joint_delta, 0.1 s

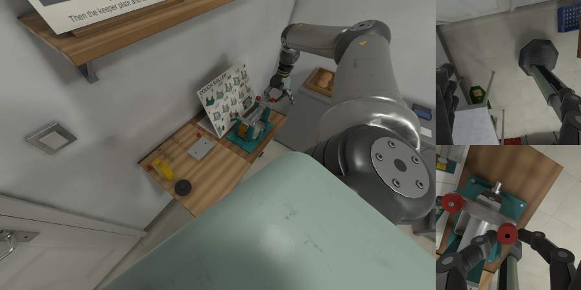R joints 104 66 -132 55 -69 21 -146, 481 -678 199, 0 0 -100, -69 -73 0, 22, tips 0 -22 145, 23 96 134, 0 18 147, -23 98 132. L joints 21 147 -8 115 -83 57 -166, 294 468 578, 0 -2 -100, 0 -100 2, 126, tips 0 76 145, 23 -74 147, 0 -74 147, -23 -74 147. Torso joints 932. Base. Head -36 56. Camera 111 -43 766, 45 -32 -83, -59 -81 0

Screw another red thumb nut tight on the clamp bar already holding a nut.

R500500500500500500500485t500505499i500503498m500493498r500503498 B500500500 E501500
